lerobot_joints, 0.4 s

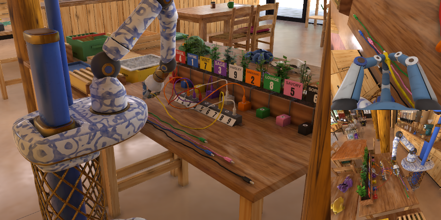R joints 15 39 25 135 68 29 22, 352 206 891, -9 66 -74, 9 -74 -67, 6, tips 0 -10 144, 12 8 145, -8 4 145. Torso joints 578. Base. Camera -519 -1250 1505, 52 77 -38, 82 -57 -4
{"j1.pos": 15.5, "j2.pos": 38.6, "j3.pos": 24.8, "j4.pos": 134.6, "j5.pos": 67.5, "j6.pos": 29.1, "j7.pos": 22.2, "grip.pos": 4, "thumb_x.pos": 0.0, "thumb_y.pos": -9.8, "thumb_z.pos": 144.1, "index_x.pos": 12.4, "index_y.pos": 7.6, "index_z.pos": 145.0, "middle_x.pos": -7.9, "middle_y.pos": 4.3, "middle_z.pos": 144.5, "t1.pos": 577.7, "forward.pos": 0.0, "left.pos": 0.0, "turn_left.pos": 0.0}

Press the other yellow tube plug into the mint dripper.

{"j1.pos": 13.3, "j2.pos": 35.4, "j3.pos": 23.8, "j4.pos": 134.9, "j5.pos": 65.4, "j6.pos": 29.0, "j7.pos": 26.7, "grip.pos": 26, "thumb_x.pos": 0.0, "thumb_y.pos": 18.7, "thumb_z.pos": 123.1, "index_x.pos": -25.0, "index_y.pos": -14.1, "index_z.pos": 108.7, "middle_x.pos": 28.6, "middle_y.pos": -15.7, "middle_z.pos": 107.9, "t1.pos": 577.7, "forward.pos": 0.0, "left.pos": -0.1, "turn_left.pos": 0.0}
